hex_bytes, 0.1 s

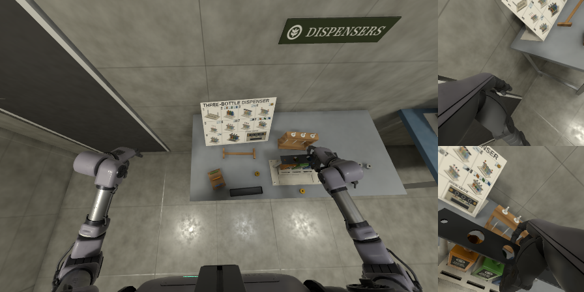R 483 747 216, 0 100 0, 10 0 99, 27, tips 15 18 108, 23 75 110, 5 45 63, -12 43 56, -28 40 51. L -410 677 166, -22 95 -23, -24 -28 -93, 96, tips 15 12 123, 26 -105 124, 5 -106 125, -16 -106 122, -40 -102 103. Base. Camera 917, 0 93 36, 100 0 0

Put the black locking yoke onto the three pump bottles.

8018018427F883C816E28800800800800800800800800800800800800800800800800800800800800800000800800800800800800800800800800800800800800800800800800
